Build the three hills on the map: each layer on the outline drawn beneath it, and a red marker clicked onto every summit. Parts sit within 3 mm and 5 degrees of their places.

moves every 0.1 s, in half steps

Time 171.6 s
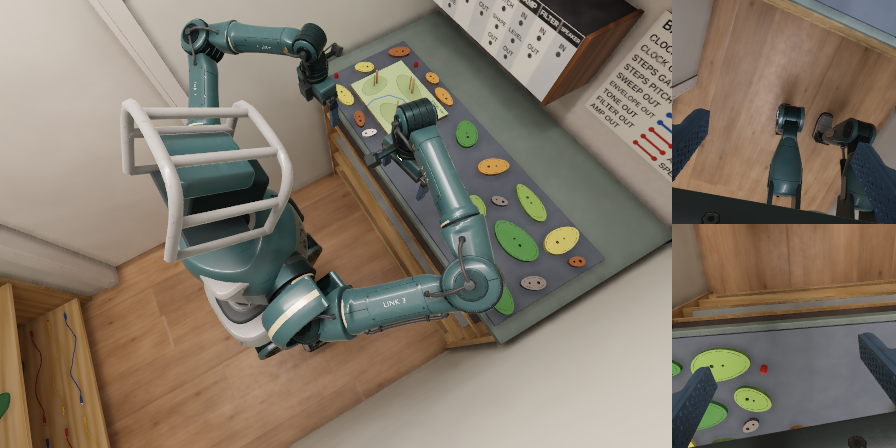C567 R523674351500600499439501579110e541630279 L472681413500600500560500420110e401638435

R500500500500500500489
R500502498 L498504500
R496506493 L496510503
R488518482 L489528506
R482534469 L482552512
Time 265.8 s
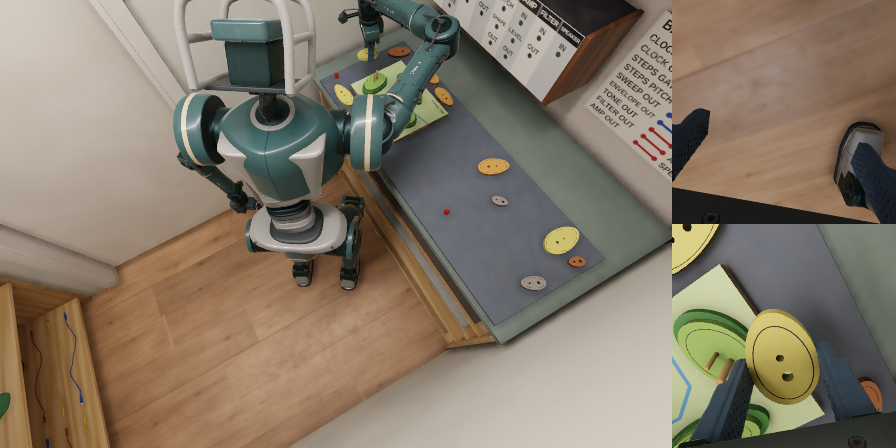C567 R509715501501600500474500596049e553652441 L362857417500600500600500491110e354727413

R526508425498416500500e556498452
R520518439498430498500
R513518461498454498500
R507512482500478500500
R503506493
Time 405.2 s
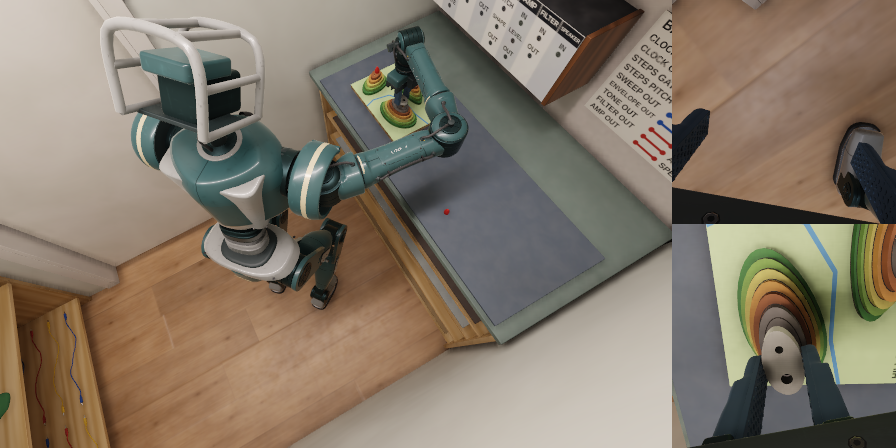C567 R533714448500600500576500565028e549663375 L347857421500600500594500465110e338727420

R500508500
R500508500
R500508500
R500508500
R500508500
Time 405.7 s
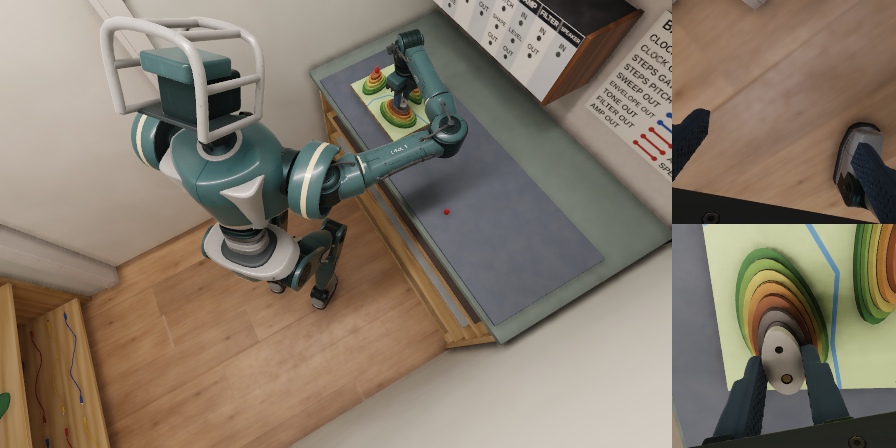C567 R532716448500600499576500565028e549664375 L347857421500600500594500465110e338727420

R500508500
R500510500
R500510500
R500506500
hold
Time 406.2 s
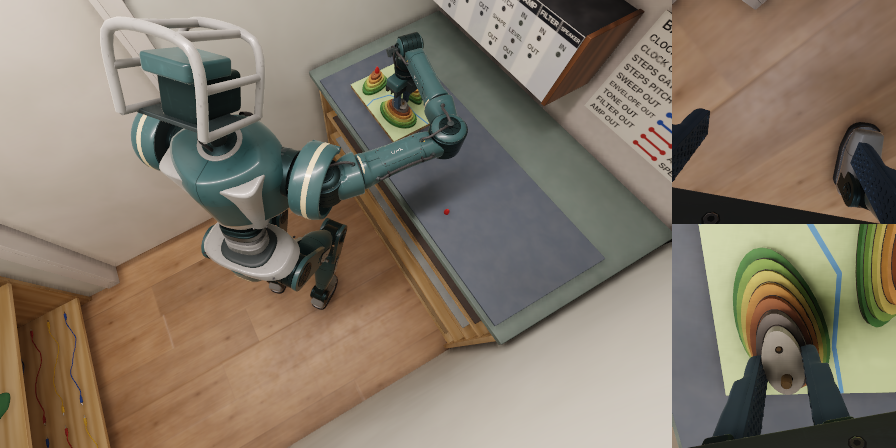C567 R533718448500600500576500565028e549665375 L347857421500600500594500465110e338727420

R500502500
hold
hold
R500500500500500500510
R500500500500500500509
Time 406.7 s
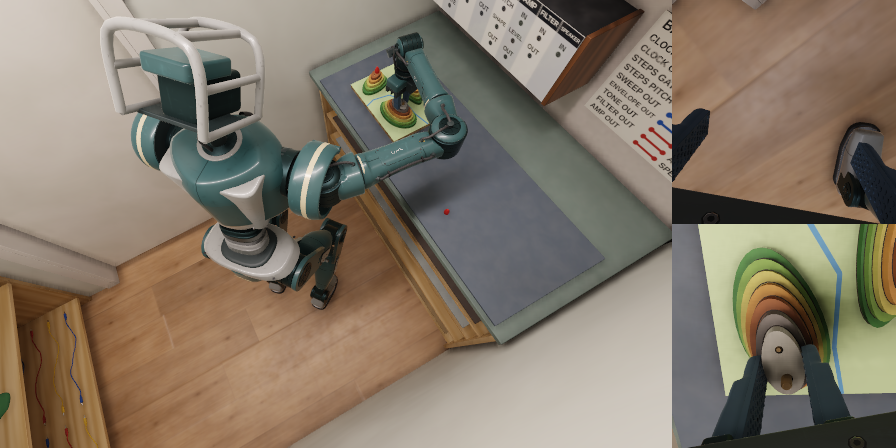C567 R533718448500600500576500565033e549665375 L347857421500600500594500465110e338727420

hold
hold
R500496500
R500492500
R500482498
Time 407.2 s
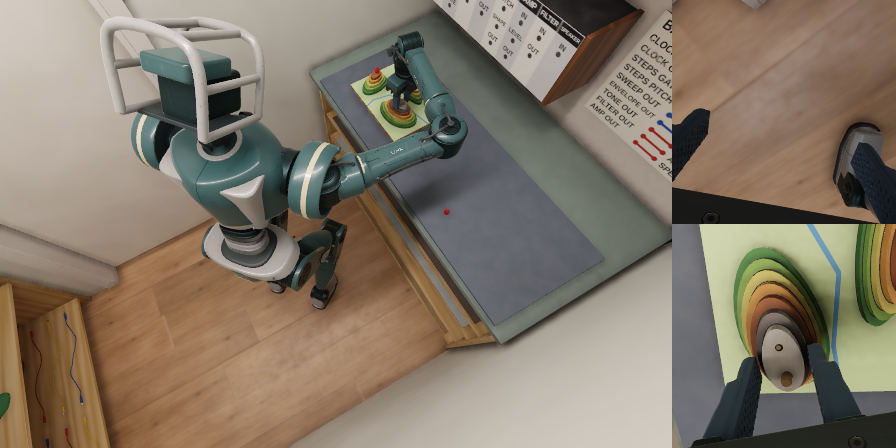C567 R533717448500600499576500565037e549664375 L347857421500600500594500465110e338727420

R501468496
R508460480502506500500
R516458456500512500500
R525468430500518500500
R533482408500524500500
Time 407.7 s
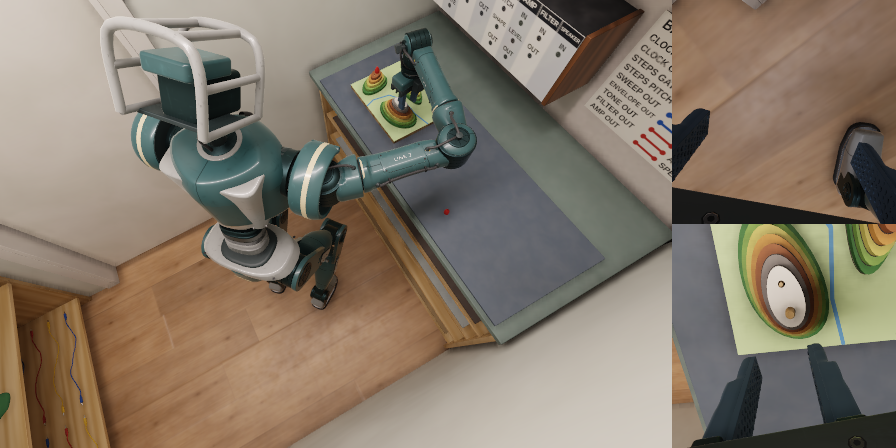C567 R537708436501600500582499557037e552662366 L347857421500600500594500465110e338727420

R536494393500528500493
R539498388498530500500
R538502386498532500500
R538508386498532500500
R538516384498530500500
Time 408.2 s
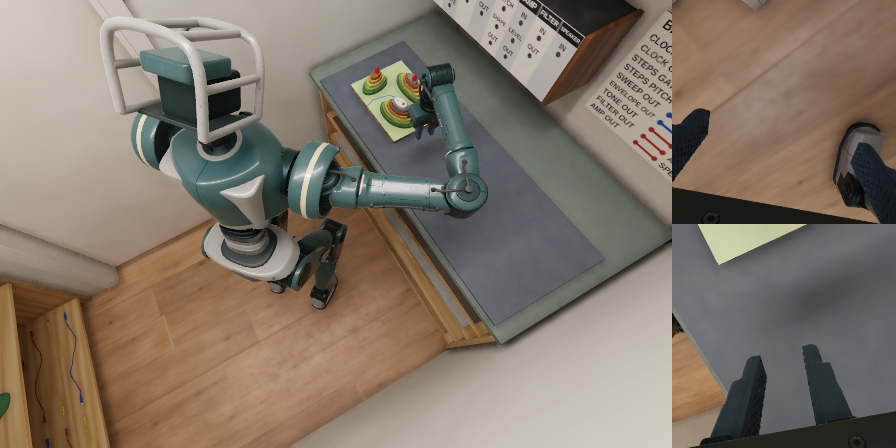C567 R547708405501600500595499531030e553663334 L347857421500600500594500465110e338727420

R538524386498530500500
R538532386500530500500
R538538386500530500500e454510391
R539540388498530500500e446514401 Le494500501
R537540391498530500500e440510412
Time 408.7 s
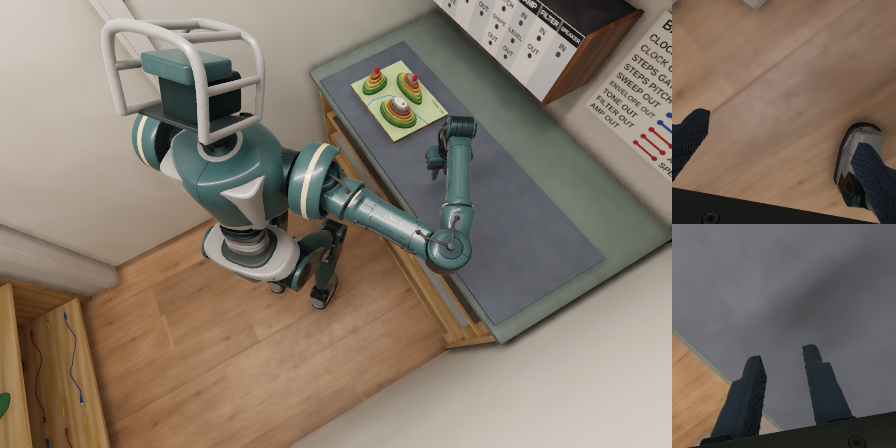C567 R557717374501600500600499503030e541666303 L347857421500600500594500465110e337728420

R533536402500526500500e442502426
R528530417500522500500e449500441
R521522441500516500500e467498466
R512512467498508500500e482500481
R505504487
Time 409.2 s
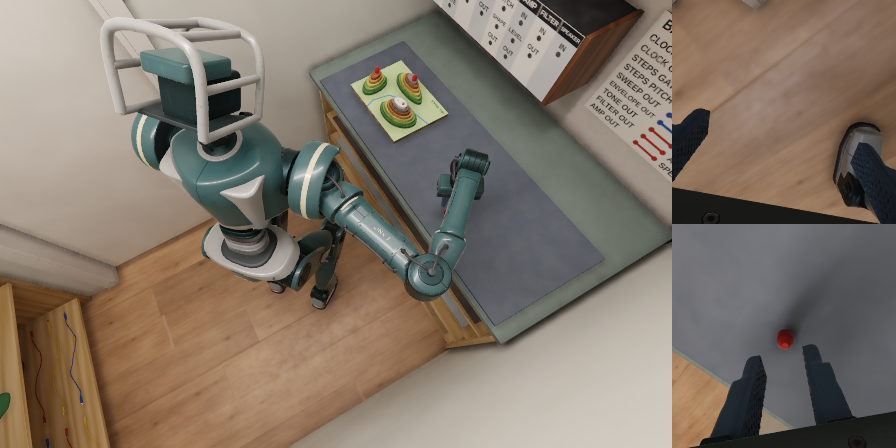C567 R563724357500600499599500488030e530666290 L347857421500600500594500465110e338728420

hold
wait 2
R498504500500502500500
R498512500
R500526500
R500540500
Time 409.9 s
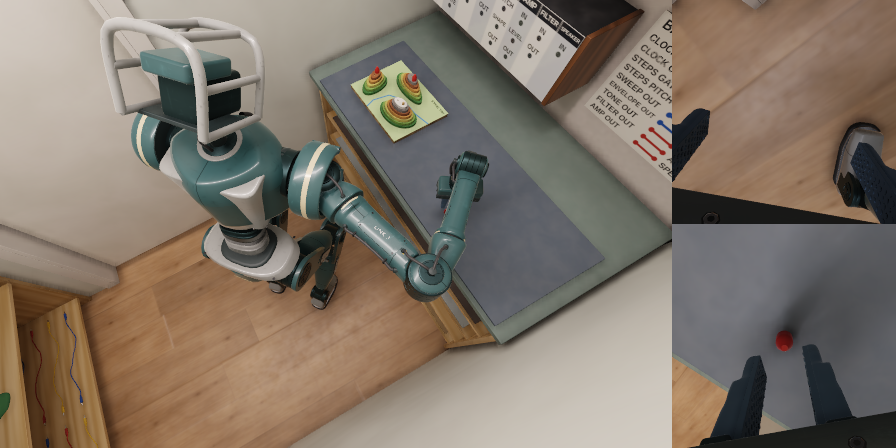C567 R563727357500600499599500487030e530666290 L347857421500600500594500465110e338727420

R500546500
R500544500
R500530500
R500516500e500508502
R500506500
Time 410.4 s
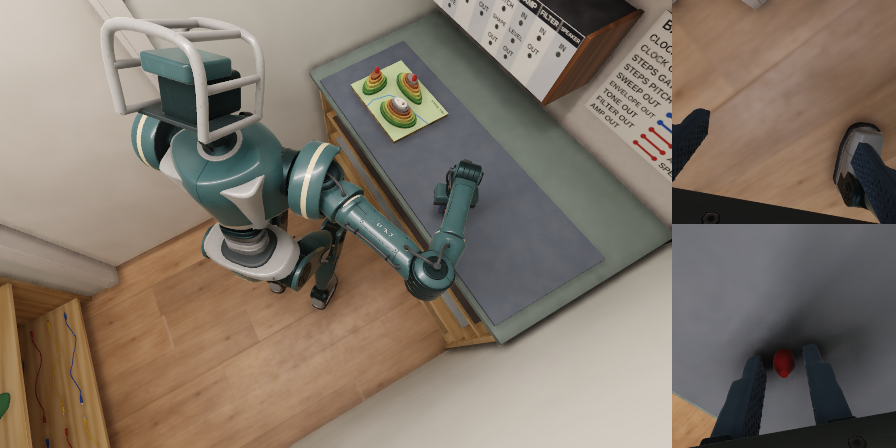C567 R563736357500600499599500487030e531666291 L347857421500600500594500465110e338727420

hold
hold
R500500500500500500470
hold
hold
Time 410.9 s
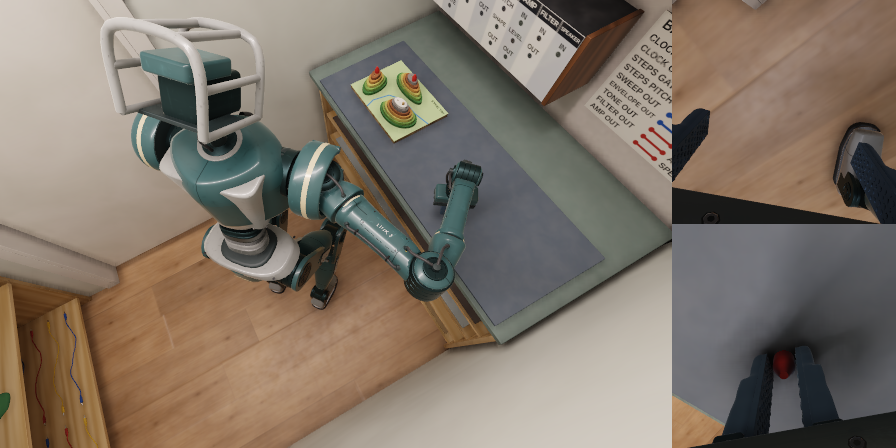C567 R563736357500600499599500487016e531667291 L347857421500600500594500465110e338727420

hold
hold
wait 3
R500496500
R499490504500498500500
R493474518500496500500
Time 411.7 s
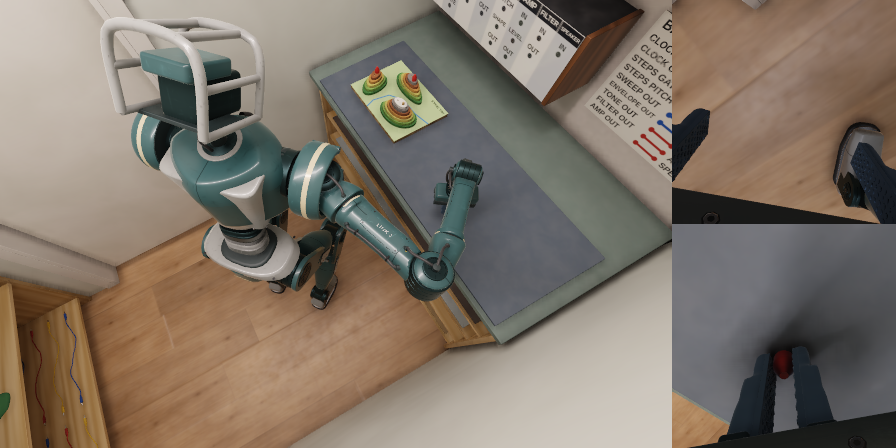C567 R563735358500600499599500488015e531666291 L347857421500600500594500465110e338727420

R489458537500492500500
R478442565500484500500
R471430589500476500500
R466428607500472500500
R462432616500472500500
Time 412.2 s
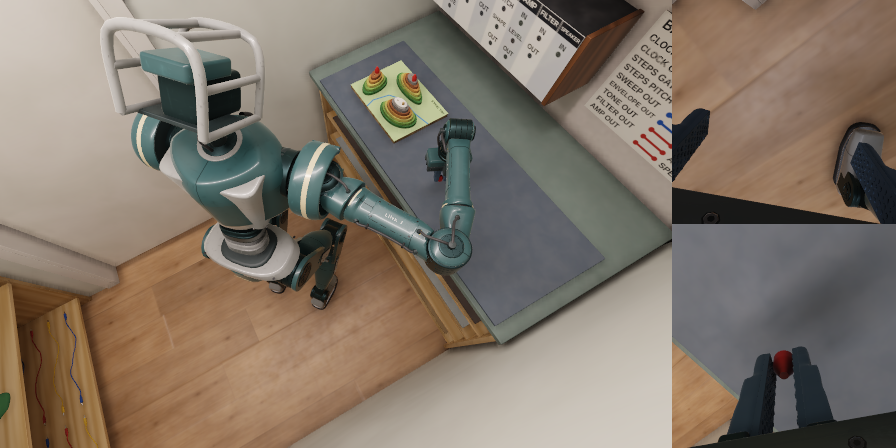C567 R556717380501600499600499507015e541666303 L347857421500600500594500465110e338727420

R460446618500472500500
R460462616500470500500
R462480616500470502500
R462494618500470502500
R462500618502470500500e513488618
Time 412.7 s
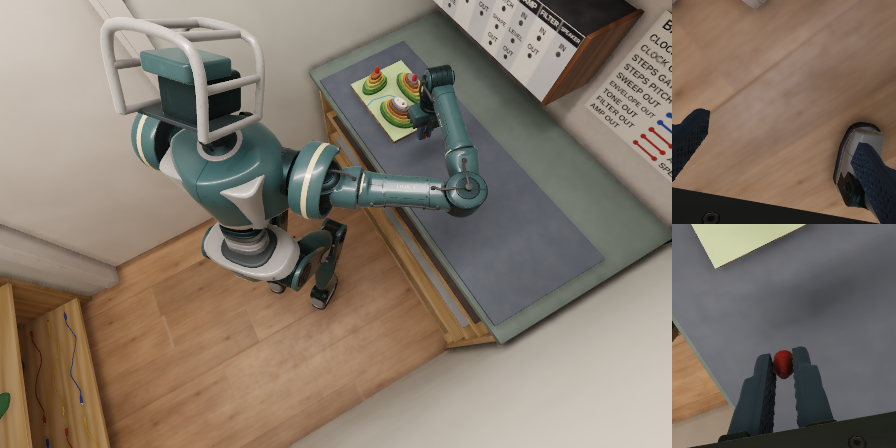C567 R545710413500600499594501535015e554664336 L347857421500600500594500465110e338727420

R462500618502470500500e503484620
R462498616502470500500
R463500611502472500500
R468504596502476500500
R476506576502480500500
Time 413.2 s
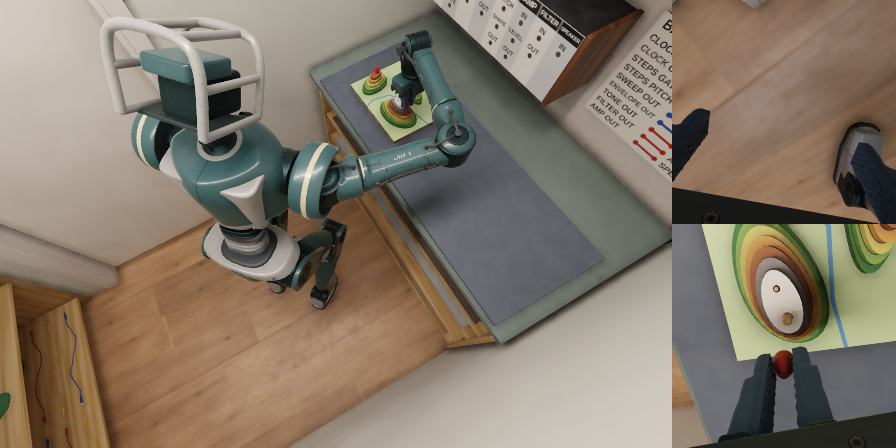C567 R535711442500600499582500558015e552661367 L347857421500600500594500465110e338727420

R487506547502488500500
R494508524
R500506508500498500500
hold
hold
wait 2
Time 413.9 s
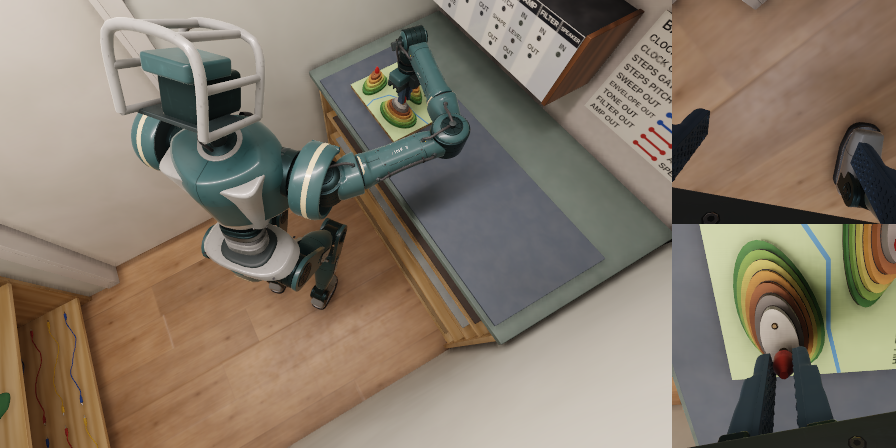C567 R534712447500600499579500561015e550662373 L347857421500600500594500465110e338727420

hold
hold
R500502498502500498500
R500506498
R500508500500500500500
R500508500
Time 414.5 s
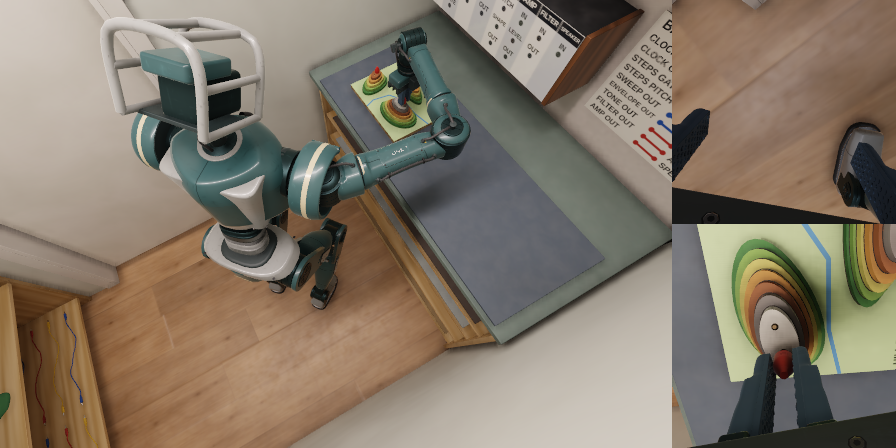C567 R534713446501600500579499561015e550662373 L347857421500600500594500465110e338727420

R500506500
R500508500
R500508500
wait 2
R500504500
hold
R500506500
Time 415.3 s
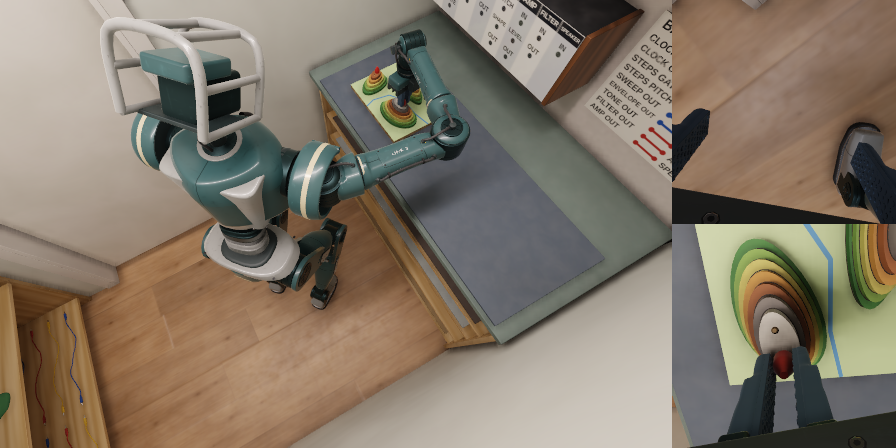C567 R534715446501600500579499561015e550663373 L347857421500600500594500465110e338727420

R500508500
R500510500
R500512500
hold
hold
R500508500
R500506500
R500504500
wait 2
R500504500500500500510
R500504500500500500509
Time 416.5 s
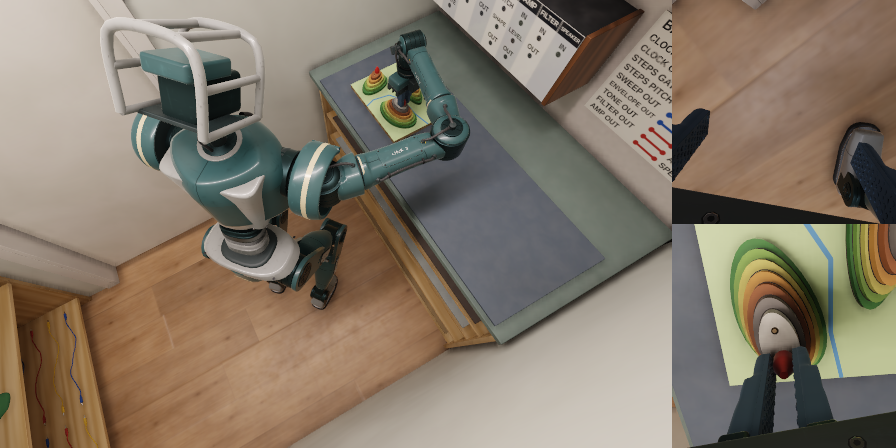C567 R534715446501600500579499561015e550663373 L347857421500600500594500465110e338727420

hold
hold
R500498500
R500494500
R500484500
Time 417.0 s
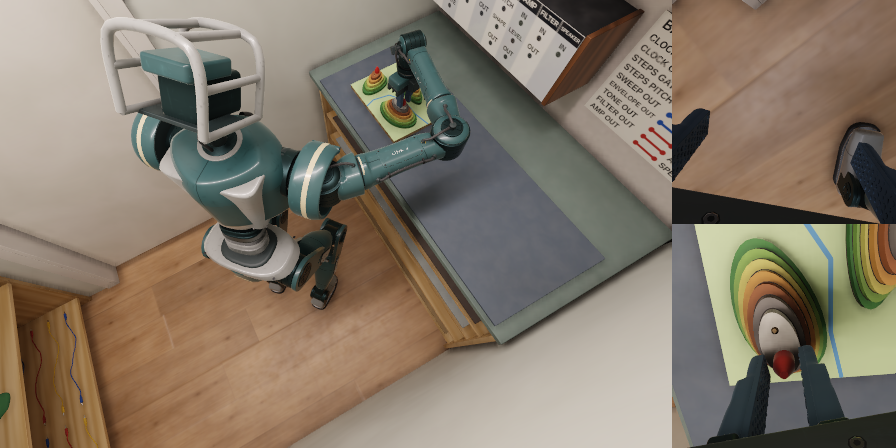C567 R534715446501600500579499561024e550663373 L347857421500600500594500465110e338727420

R500468500
R493450497
R484436491
R466430482
R447432470e499468494
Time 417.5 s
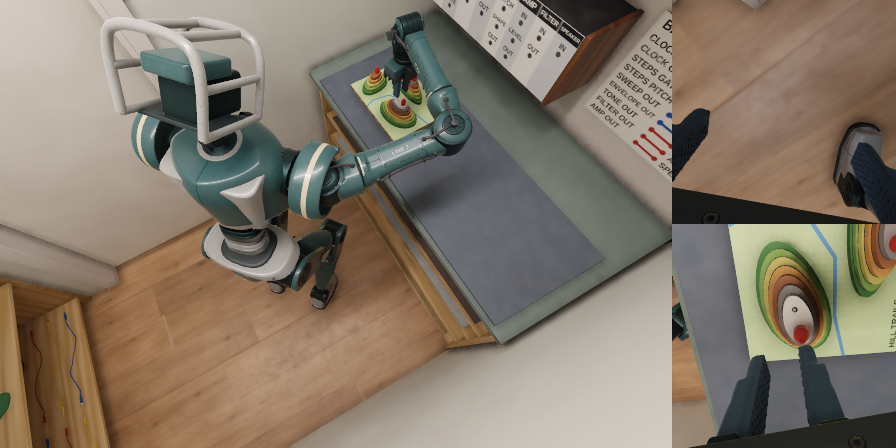C567 R529699444501600500579499561024e550658373 L347857421500600500594500465110e338727420

R431444463
R422462456
R426478458
R438492463
R454498474
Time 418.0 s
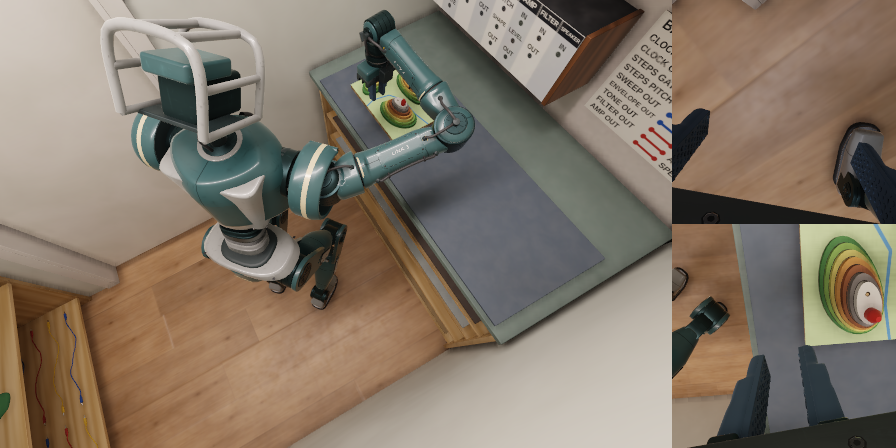C567 R510692433501600500579499561024e549654371 L347857421500600500594500465110e338727420

R475500487
R489500496
R496502499
hold
hold
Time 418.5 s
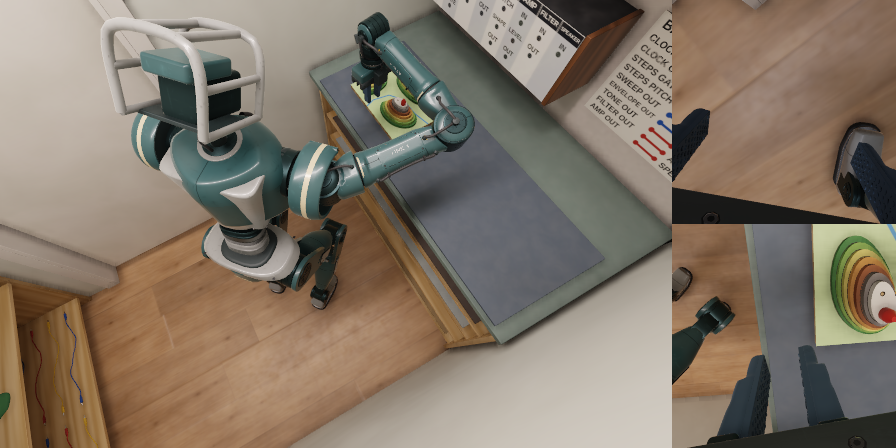C567 R508692432501600500579499561024e549653372 L347857421500600500594500465110e338727420

hold
hold
hold
hold
hold
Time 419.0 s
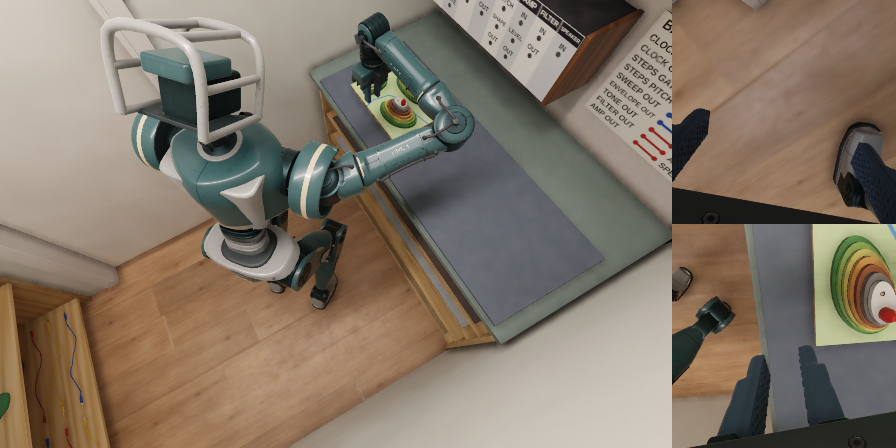C567 R508692432501600500579499561024e549653372 L347857421500600500594500465110e338727420

done
